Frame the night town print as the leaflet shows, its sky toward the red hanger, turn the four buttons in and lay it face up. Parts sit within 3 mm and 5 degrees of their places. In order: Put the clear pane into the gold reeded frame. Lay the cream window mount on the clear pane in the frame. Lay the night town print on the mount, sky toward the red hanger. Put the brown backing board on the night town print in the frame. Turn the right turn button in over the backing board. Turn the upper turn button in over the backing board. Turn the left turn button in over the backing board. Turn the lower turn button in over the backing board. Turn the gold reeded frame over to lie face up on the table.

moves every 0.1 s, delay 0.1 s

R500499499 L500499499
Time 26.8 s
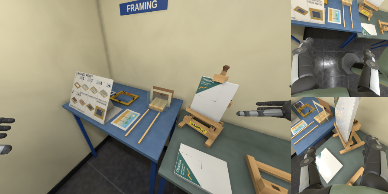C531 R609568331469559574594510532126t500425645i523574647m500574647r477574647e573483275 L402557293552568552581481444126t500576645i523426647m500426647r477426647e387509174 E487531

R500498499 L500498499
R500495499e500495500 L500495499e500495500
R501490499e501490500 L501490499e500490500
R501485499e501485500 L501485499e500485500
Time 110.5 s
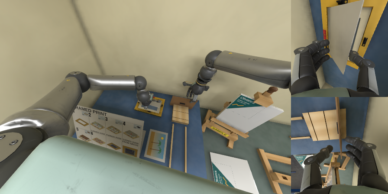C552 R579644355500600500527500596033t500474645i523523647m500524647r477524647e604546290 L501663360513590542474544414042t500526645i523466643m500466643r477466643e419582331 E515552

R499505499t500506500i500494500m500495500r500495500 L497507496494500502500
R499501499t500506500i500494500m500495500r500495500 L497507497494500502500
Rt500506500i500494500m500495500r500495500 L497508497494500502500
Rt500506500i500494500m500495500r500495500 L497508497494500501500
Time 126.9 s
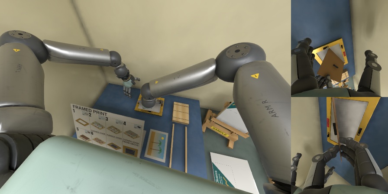C552 R500651354500583556500556417000t500493644i523507646m500508646r477508646e557542306 L472645382519594528552466578126t500579642i523422644m500422644r477422644e401542327 E515552

R491502510503514500500e481527503
R489501511502516500500e476526502
R490501511502516499500
R494500510502512499500
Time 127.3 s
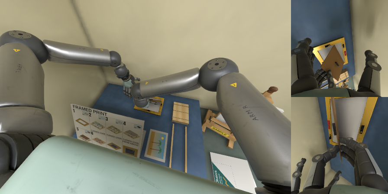C552 R497653358509581558486558420000t500493644i523507646m500508646r477508646e550552307 L472645383519594528552466578126t500579642i523422644m500422644r477422644e401542327 E515552

R499499508501506500500
R502499505501502500500
R503499502
R502499500500500500500
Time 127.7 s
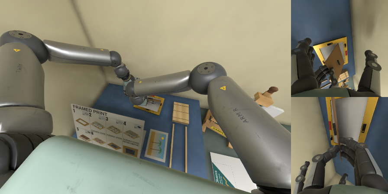C552 R495653362517580558477560423000t500493644i523507646m500508646r477508646e543555306 L472645382519594528552466578126t500579642i523422644m500422644r477422644e402542327 E515552

R501499499
hold
hold
hold
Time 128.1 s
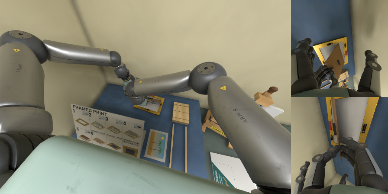C552 R496653362516580558477560423000t500493644i523507646m500508646r477508646e544555306 L472645382519594528552466578126t500579642i523422644m500422644r477422644e402542327 E515552

R500498500500502500500
R499497503500504500500
R498498504500505500500
R497499505500506500500
R497499505500506500500
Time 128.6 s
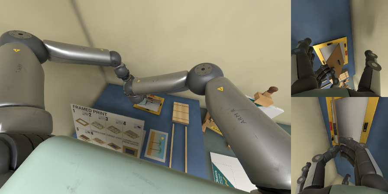C552 R495653364519580557473560424000t500493644i523507646m500508646r477508646e541556306 L472645382519594528552466578126t500579642i523422644m500422644r477422644e401542327 E515552

R498499505500506499500
hold
hold
hold
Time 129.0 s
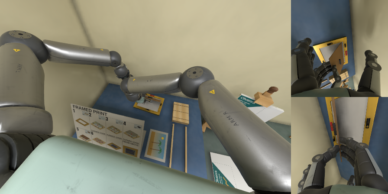C552 R494653366524580555468560427000t500493644i523507646m500508646r477508646e536558305 L472645382519594528552466578126t500579642i523422644m500422644r477422644e402542327 E515552

hold
hold
R500499499500498500500t500511495i500491496m500493497r500492497 Lt500496503i500503502m500502502r500502502
R500499499500496500500t500501500i500499500m500499500r500499500 Lt500492502i500507502m500506502r500505502
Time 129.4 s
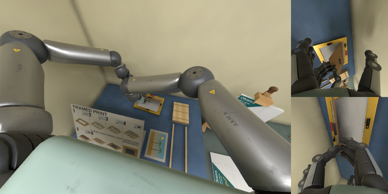C552 R494653366524580555468560427000t500493644i523507646m500508646r477508646e536558305 L472645382519594528552466578126t500579642i523422644m500422644r477422644e401542327 E515552

R501499498499497500500t500499500i500501500m500501500r500501500 Lt500489502i500510502m500509502r500509502
R501500498498499501500 Lt500490501i500511501m500511501r500511501
R500502499498500501500t500500499i500500499m500501499r500501499 Lt500496500i500510500m500511500r500511500
R500503498497500501500t500499499i500500499r500501499 Lt500495500i500510500m500511500r500510500
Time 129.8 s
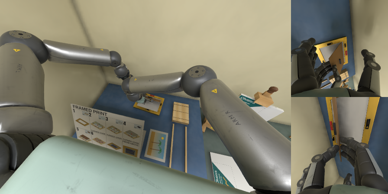C552 R494653366521581555470559425001t500491645i523509647m500510647r477510647e538557306 L472645382519594528552466578120t500569645i523433647m500432647r477432647e401542327 E515552

R500504497496500502500t500495500i500504500m500505500r500505500 Lt500493500i500510500m500510500r500510500
R501505498495500502500t500489500i500509499m500508500r500508500 Lt500492500i500510500m500510500r500510500
R501506498495500502500t500487500i500512499m500511500r500511500 Lt500492500i500511500m500511500r500511500
R501507498495500503500t500487500i500512500m500511500r500511500 Lt500492500i500511500m500511500r500511500
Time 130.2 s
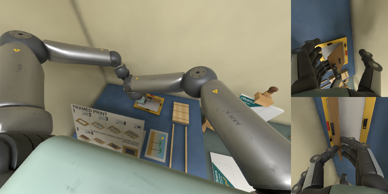C552 R494655366520585550469553421009t500487644i523513646m500514646r477514646e539558306 L472645382519594528552466578100t500562645i523445647m500445647r477445647e402542327 E515552

R501508498494500503500t500488500i500511500m500512500r500512500 Lt500491500i500511500m500511500r500511500
R501508498494500502500t500488500i500511500m500512500r500512500 Lt500491500i500510500m500510500r500511500
R500509498494500502500t500488500i500511500m500512500r500512500 Lt500491500i500505500m500505500r500505500
R500509499494500503500t500487500i500511500m500512500r500512500 Lt500490500i500504500m500504500r500504500
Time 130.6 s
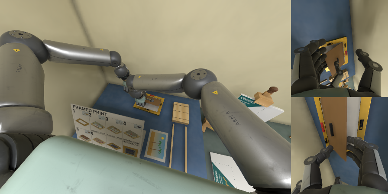C552 R494659365517589542467545417038t500472645i523528646m500528646r477528646e540561306 L472645382519594528552466578077t500553646i523458647m500458647r477458647e401542327 E515552

R501509500494500503500m500508500r500508500 Lt500490499i500502500
R502509501495500502500i500505500m500504500r500504500 Lt500499500i500502500r500502500
R501509500495499502500 Lt500490499i500507499m500507499r500507499
R501508501495499502500 Lt500499500i500501500m500501500r500501500
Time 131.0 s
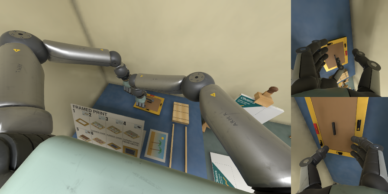C552 R494664366513593534466537414060t500461645i523538646m500538646r477539646e539564305 L472645382519594528552466578065t500544645i523462647m500462647r477461647e401542327 E515552

R502507502495500502500e496512497 Lt500496500i500499500m500499500r500499500
R502507501496501502500e496514497
R503507501496501502500 Li500498500
R502505501497500501500
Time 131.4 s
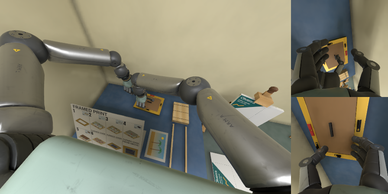C552 R494668367511596527465529411061t500460645i523539646m500539646r477539646e538568305 L472645382519594528552466578060t500541645i523463647m500463646r477463646e401542327 E515552

hold
hold
R500498496500500500500
R500498494
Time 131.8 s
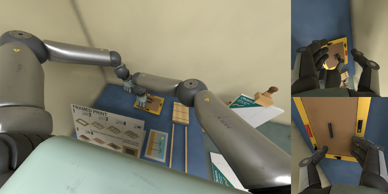C552 R494669367510596524465526410061t500460645i523539646m500539646r477539646e537570304 L472645382519594528552466578060t500540645i523462647m500462646r477462646e401542327 E515552

R499498492
R499496492
R499484493500499501500
R501472494500498502500 L501499499500499500500
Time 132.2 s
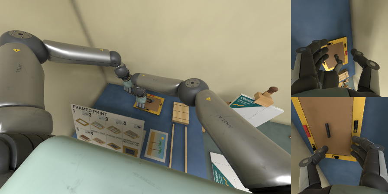C552 R493669365510597524465526410061t500460645i523539646m500539646r477539646e538569304 L472645382519594528552466578060t500540645i523462647m500462646r477462646e401542327 E515552

R510469496500494504500 L503501498499493500500
R520471498499489507500 L505503498497486499500
R532476499497485509500 L506504498496482499500
R539485500494485508500 L506504498497481499500
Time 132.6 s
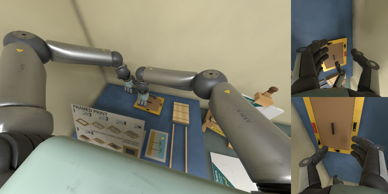C552 R497657364502597524472524407061t500460645i523539646m500539646r477539646e553561307 L473646382517594528543467584060t500540645i523462647m500462646r477462646e404543328 E515552

R539499500491487504500e527491499 L505504498497481498500
R535509500488489498500 L503503498496482498500
R529511499487491494500 L501503498496482498500
R522509498489494492500 L501503497496482498500
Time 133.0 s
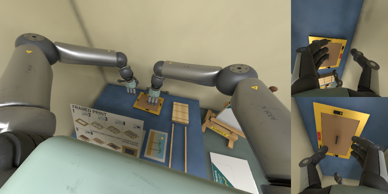C552 R510655364492599514488513402061t500460645i523539646m500539646r477539646e564557306 L474648382512595527520471594060t500540645i523462647m500462646r477462646e406545330 E515552

R513504498494497494500 L501502497496482498500
L502500496497482498500
L503499495497482497500
L501500494496482497500
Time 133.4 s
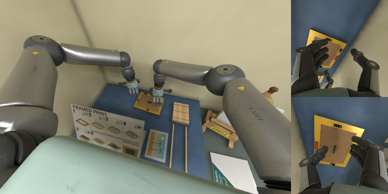C552 R519658363500600500496500400061t500460645i523539646m500539646r477539646e559557307 L475649381508597524489477597060t500540645i523462647m500462646r477462646e411547331 E515552

L499501494497482497500
L499502494497482497500e502504501
L499504492497482497500e502504501
L500505490498482497500e499506500
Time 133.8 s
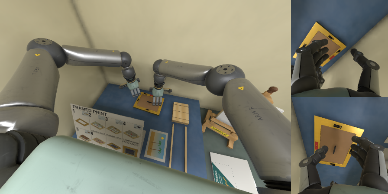C552 R519658363500600500496500400061t500460645i523539646m500539646r477539646e558558307 L475650379507598521462483591060t500540645i523462647m500462646r477462646e410549332 E515552

L501508487499482496500e499507500
L503511486499482496500e499509500
L504514485500484497500e501514501
L505516485500487497500e501514502
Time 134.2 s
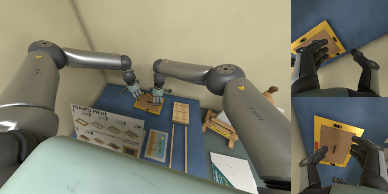C552 R519658363500600500496500400061t500460645i523539646m500539646r477539646e558557307 L475654374506598520438488577060t500540645i523462647m500462646r477462646e409551332 E515552

L503511489500492498500
hold
hold
hold
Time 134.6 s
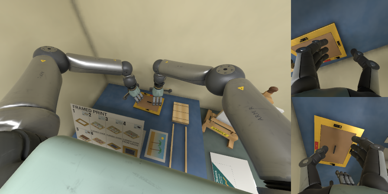C552 R519658363500600500496500400061t500460645i523539646m500539646r477539646e558557307 L476659370506598521428490568060t500540645i523462647m500462646r477462646e409555332 E515552

hold
L501499499
L501499500
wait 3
L501499498t500496501i500501501m500501501r500501501
Lt500480504i500508505m500508505r500508505
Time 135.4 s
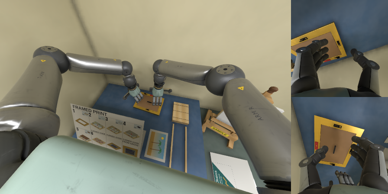C552 R519658363500600500496500400061t500460645i523539646m500539646r477539646e558557307 L476659371506598521428490569060t500540645i523462647m500462646r477462646e409555332 E515552

Lt500457502i500518508m500518508r500518508
Lt500439493i500525507m500525507r500525507
Lt500439482i500520504m500520504r500520504
Li500512501m500512501r500512501
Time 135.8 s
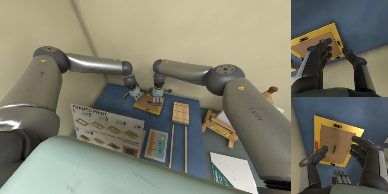C552 R519658363500600500496500400061t500460645i523539646m500539646r477539646e558557307 L476659371506598521428490569013t500506650i523475655m500475655r477475655e409555332 E515552

Lt500474485m500508500
Lt500487491i500503499m500509499r500503499
Lt500493494i500508492m500521491r500508492
Lt500507499i500507477m500523474r500507476
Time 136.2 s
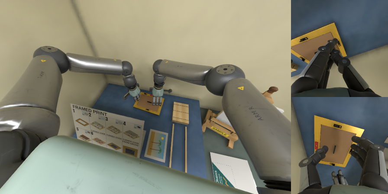C552 R519658363500600500496500400061t500460645i523539646m500539646r477539646e558557307 L476659371506598521428490569000t500480644i523487656m500469658r477487656e409555332 E515552

Lt500517501i500501460m500521458r500500460
Lt500518501i500494465m500515460r500493466
Li500492480m500514469
Lt500510501i500494494m500503485
